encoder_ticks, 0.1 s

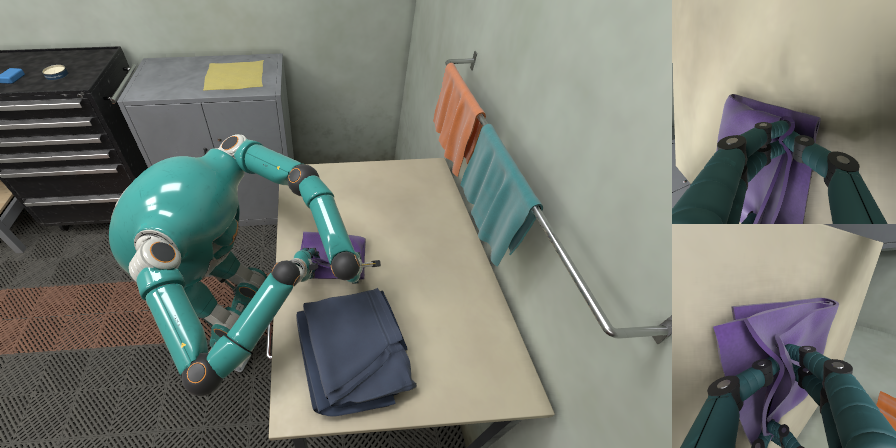R joints 86 62 -43 122 94 -59 -31, 449 6 837, 2 74 -67, -26 65 71, 0, tips 0 -9 146, 12 7 148, -12 5 148. L joints 140 12 -111 43 -73 107 -19, 583 23 834, -2 59 -81, 31 -76 -57, 0, tips 0 7 145, 12 -3 146, -12 -3 146. Torso joints 303. Base. Camera 741 -662 1802, -21 64 -74, 95 31 0
3029,2749,1563,3437,3118,1373,1691,0,0,-9,146,12,7,148,-12,5,148,3642,2180,784,2541,1221,3265,1830,0,0,7,145,12,-3,146,-12,-3,146,303,0,0,2048

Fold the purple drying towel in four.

3027,2751,1564,3437,3120,1373,1688,0,0,16,131,12,-14,137,-12,-16,136,3640,2171,783,2522,1219,3267,1822,0,0,-14,132,12,14,137,-12,13,138,303,0,0,2048
